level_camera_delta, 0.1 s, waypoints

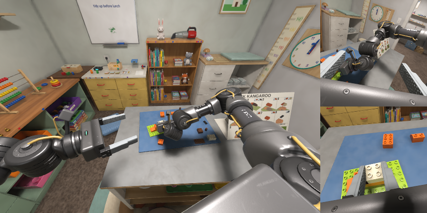R 8 554 498, -28 54 79, 94 0 33, 30. L -109 274 226, 85 13 51, 52 -7 -85, 110. Base. Camera 1408, 0 64 77, 100 0 0

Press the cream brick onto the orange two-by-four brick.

R500501500500501500510 L500500500 B501500500
